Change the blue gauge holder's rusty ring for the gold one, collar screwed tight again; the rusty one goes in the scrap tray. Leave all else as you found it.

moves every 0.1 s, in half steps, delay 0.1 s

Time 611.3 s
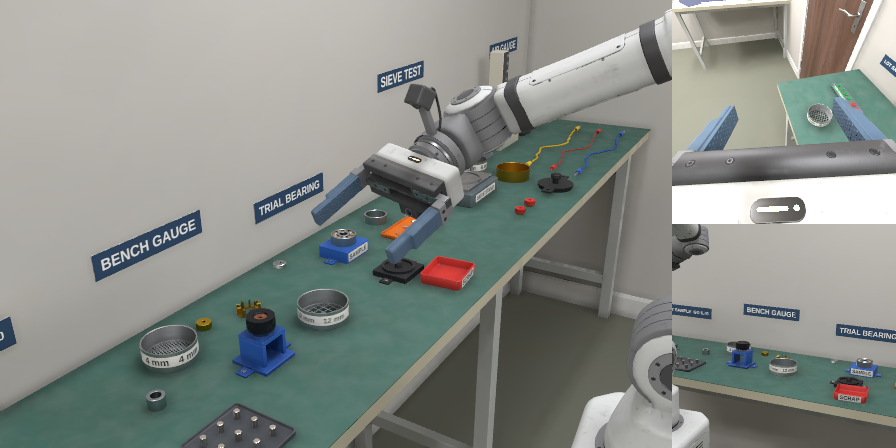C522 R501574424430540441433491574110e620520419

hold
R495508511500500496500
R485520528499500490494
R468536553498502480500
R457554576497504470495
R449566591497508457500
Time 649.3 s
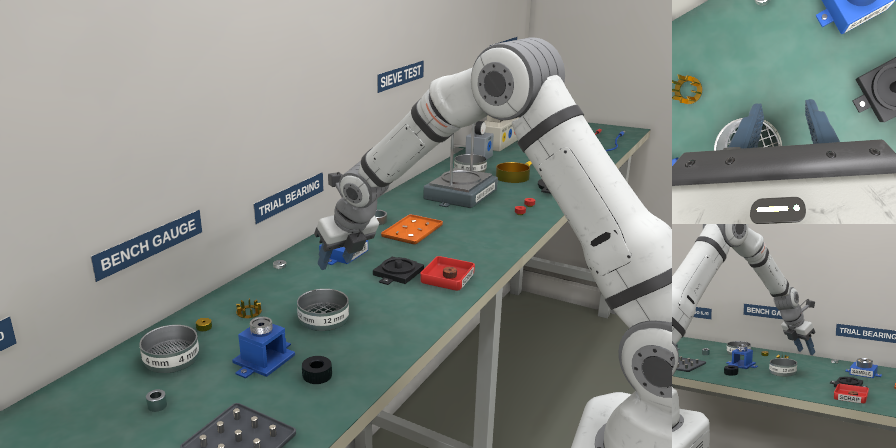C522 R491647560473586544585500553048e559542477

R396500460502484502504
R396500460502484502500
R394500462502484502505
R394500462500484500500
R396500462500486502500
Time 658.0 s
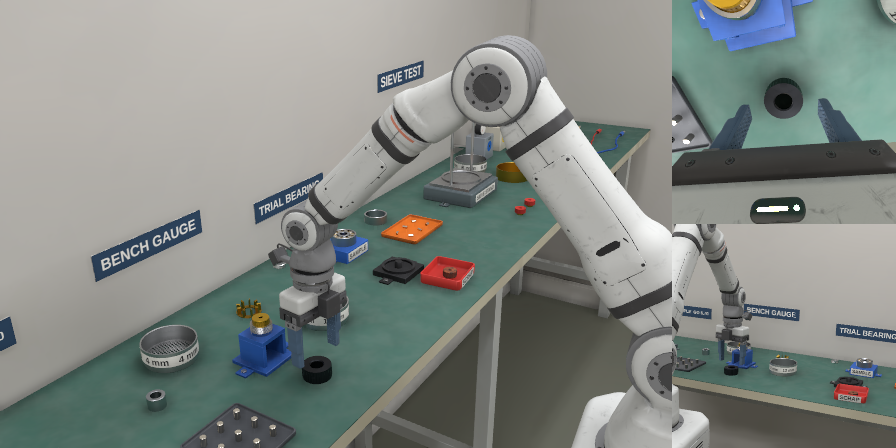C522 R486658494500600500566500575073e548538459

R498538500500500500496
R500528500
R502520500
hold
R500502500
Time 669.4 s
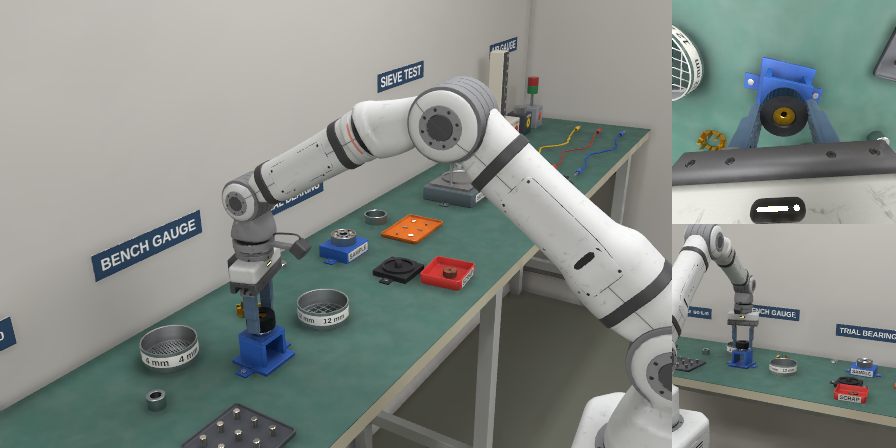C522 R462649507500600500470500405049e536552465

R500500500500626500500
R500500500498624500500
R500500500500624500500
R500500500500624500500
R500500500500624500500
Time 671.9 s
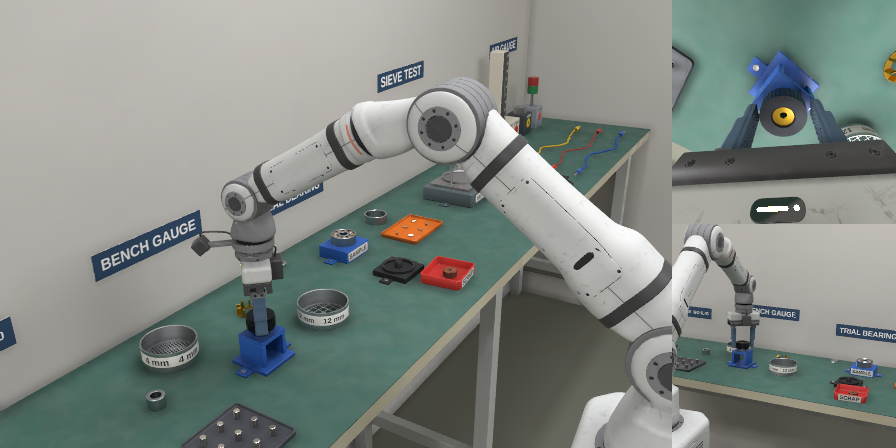C522 R462649507500600500473500596059e536552465

R502500500500376500500
R502500498500376500500
R500500498500376500500
R500498500500376500500
R500498500500376500500
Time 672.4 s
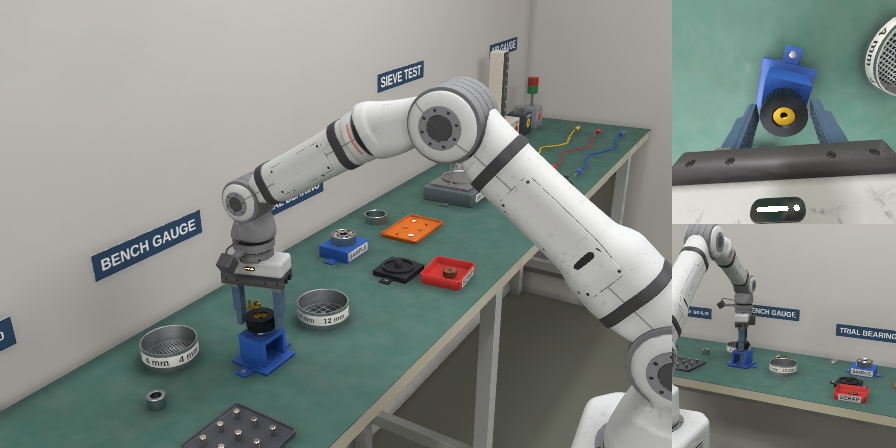C522 R462650507500600500402500518059e536552465

R500500500498376500500
R500500500498376500500
R500500500500376502500
R500500500500376502500
R502498500500376500500
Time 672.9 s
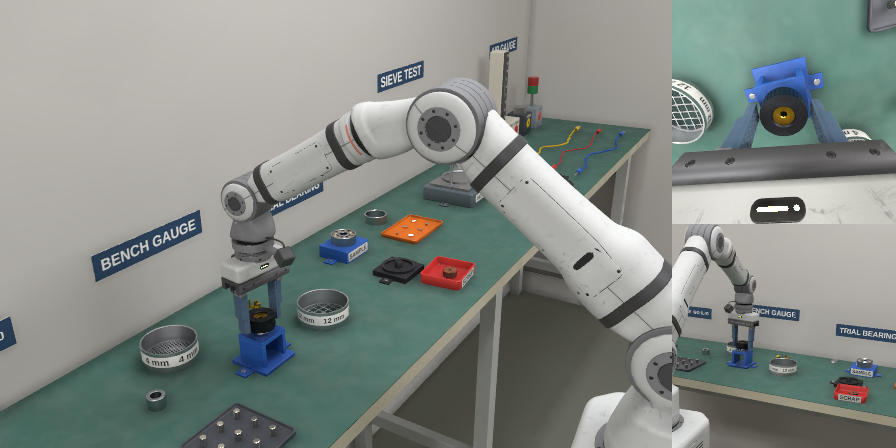C522 R461650507500600500440500420059e536552465

R500500500500376500500
R500500500500376502500
R500498500500376502500
R500498500500376500500
R500500500500376500500
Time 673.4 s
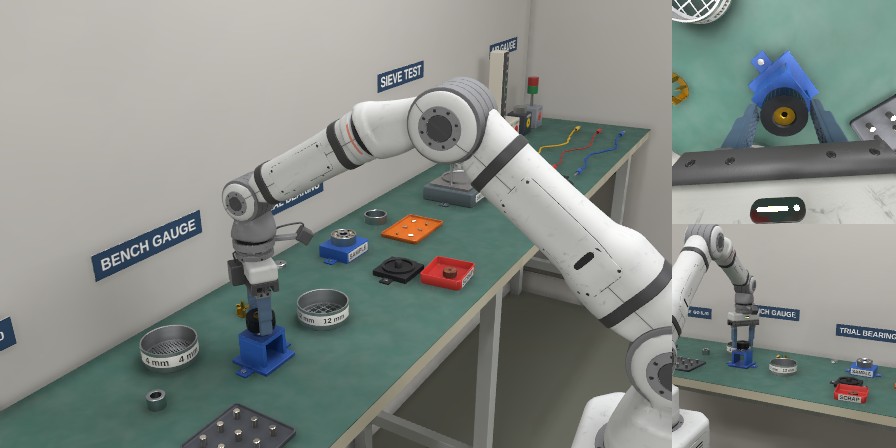C522 R462649507500600500546500411059e536552465

R500500500500376500500
R502500500500384502481
R500500500500426502500
R500500500500472500500
R500498500
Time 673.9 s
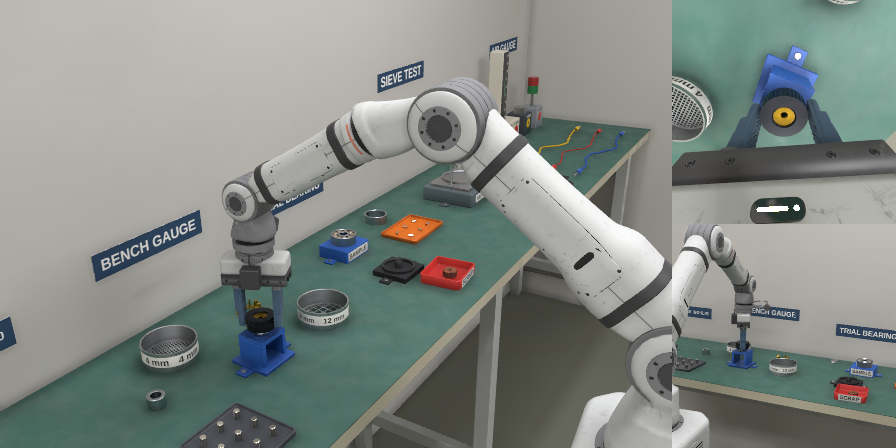C522 R462650507500600500599500486051e536552465

R500498500500508500500
R500500500500550500500
R500500500500594500500
R500500500500618498500
R500500500500624498500
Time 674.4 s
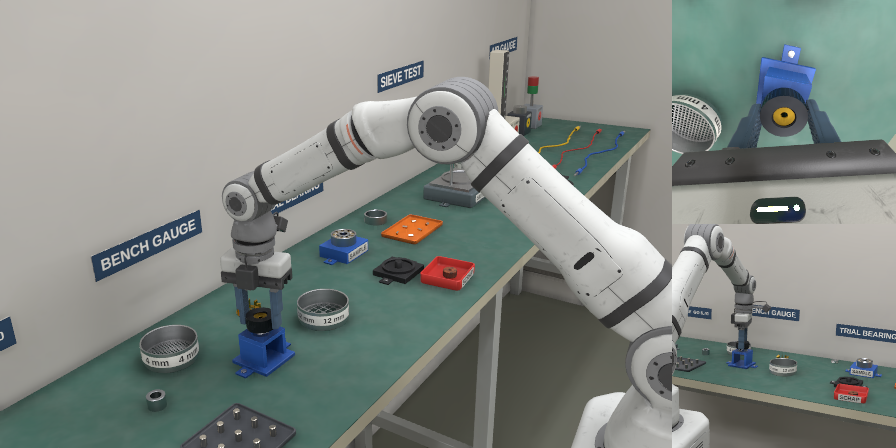C522 R462650507500600500595500468050e536552465

R500500500500624498500
R500500500500624498500
R500500500500624498500
R500500500500624498500
R500500500500624498500
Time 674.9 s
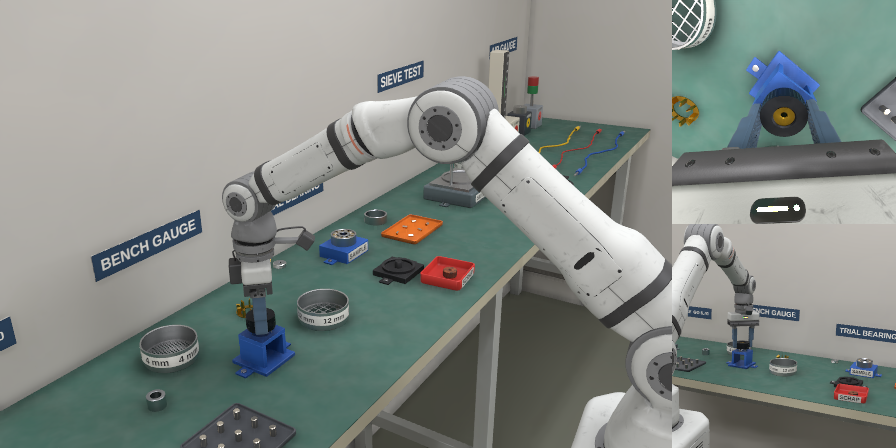C522 R462650507500600500503500400050e536552465

R500500500500624500500
R500500500500624500500
R500500500500624500500
R500500500500624500500
R500500500500624498500
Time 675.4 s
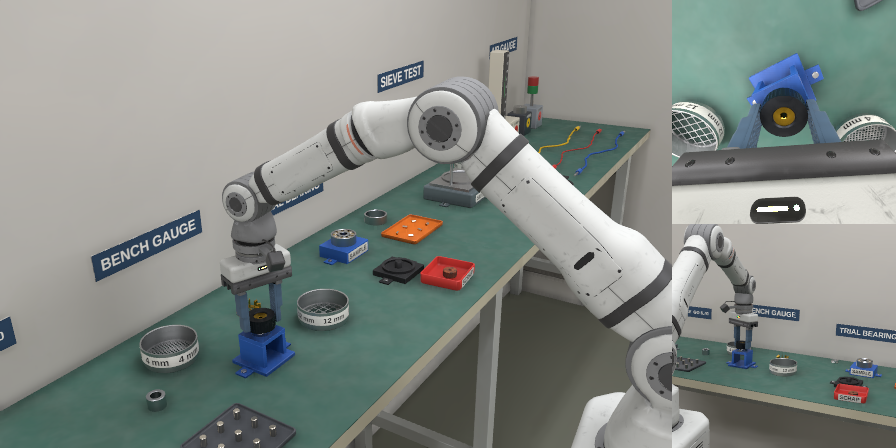C522 R462650507500600500412500453050e536552465

R500500500500624498500
R500500500500624498500
R500500500500624498500
R500500500500624498500
R500500500500624498500
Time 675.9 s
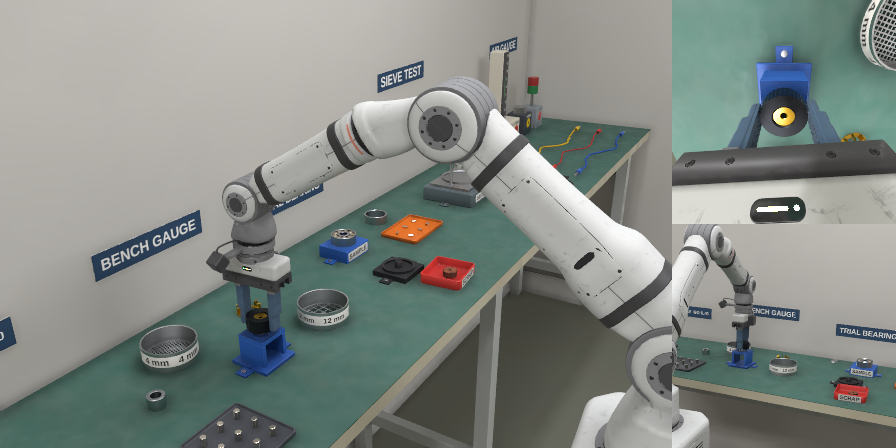C522 R462650507500600500419500559050e536552465

R500500500500624500500
R500500500498626500500
R500500500498616500500
R500500500500574500500
R500500500500530500500
